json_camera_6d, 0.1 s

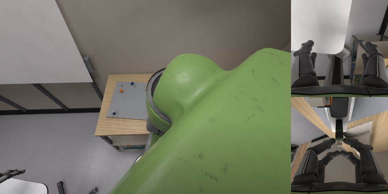R 315 15 735, 53 67 53, 42 -74 52, 19, tips 19 -17 147, 18 18 147, -18 8 143, -18 -7 143. L -581 397 447, 0 57 82, 5 -82 57, 126, tips 18 74 147, 18 -74 147, -18 -74 147, -18 74 147. Base. Head -56 55. Camera 796, 0 -57 -82
{"right": {"position": [0.315, 0.015, 0.735], "rotation": [-0.737, 0.054, 0.674, 0.420, -0.744, 0.519], "gripper": 0.019, "thumb": [0.019, -0.017, 0.147], "index": [0.018, 0.018, 0.147], "middle": [-0.018, 0.008, 0.143], "ring": [-0.018, -0.007, 0.143]}, "left": {"position": [-0.581, 0.397, 0.447], "rotation": [-0.999, -0.040, 0.024, 0.047, -0.821, 0.569], "gripper": 0.126, "thumb": [0.018, 0.074, 0.147], "index": [0.018, -0.074, 0.147], "middle": [-0.018, -0.074, 0.147], "ring": [-0.018, 0.074, 0.147]}, "base": [0.000, 0.000, 0.000], "head": [-0.978, 0.961]}

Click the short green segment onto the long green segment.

{"right": {"position": [0.309, 0.002, 0.718], "rotation": [-0.734, 0.066, 0.676, 0.413, -0.747, 0.521], "gripper": 0.031, "thumb": [0.019, -0.025, 0.147], "index": [0.018, 0.025, 0.147], "middle": [-0.018, 0.019, 0.145], "ring": [-0.018, -0.019, 0.145]}, "left": {"position": [-0.581, 0.397, 0.447], "rotation": [-0.999, -0.040, 0.025, 0.047, -0.821, 0.569], "gripper": 0.126, "thumb": [0.018, 0.074, 0.147], "index": [0.018, -0.074, 0.147], "middle": [-0.018, -0.074, 0.147], "ring": [-0.018, 0.074, 0.147]}, "base": [0.000, 0.000, 0.000], "head": [-0.977, 0.960]}
